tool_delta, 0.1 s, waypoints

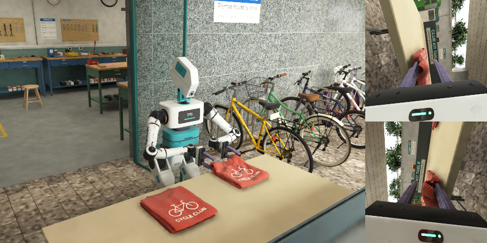R 222 886 1890, 59 6 -81, -4 100 5, 59. L 398 886 2020, 59 7 -80, 5 -100 -5, 50. Base. Camera 1741, 1 30 95, 100 -2 0

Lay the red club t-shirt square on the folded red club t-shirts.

R500500500500500500477 L500500500499500501490 B501500500
